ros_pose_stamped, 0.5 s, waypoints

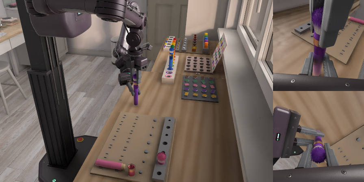R 386 -29 144, 2 -1 -100, 86 -51 2, 26. L 385 -29 74, 51 -75 -42, -83 -56 0, 20. Base. Camera 626 -1067 692, -19 85 -50, 98 22 0
right_pose: {position: {x: 0.3858, y: -0.0294, z: 0.1439}, orientation: {x: 0.870, y: 0.493, z: 0.006, w: 0.008}}
right_gripper: {position: 0.0261}
left_pose: {position: {x: 0.3852, y: -0.0295, z: 0.0737}, orientation: {x: 0.744, y: -0.394, z: 0.477, w: 0.253}}
left_gripper: {position: 0.0201}
base: {forward: 0.0000, left: 0.0000, turn_left: 0.000}

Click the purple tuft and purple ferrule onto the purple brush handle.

right_pose: {position: {x: 0.3860, y: -0.0291, z: 0.1541}, orientation: {x: 0.870, y: 0.494, z: 0.003, w: 0.005}}
right_gripper: {position: 0.0411}
left_pose: {position: {x: 0.3847, y: -0.0286, z: 0.0700}, orientation: {x: 0.745, y: -0.396, z: 0.475, w: 0.250}}
left_gripper: {position: 0.0000}
base: {forward: -0.0001, left: 0.0000, turn_left: 0.000}
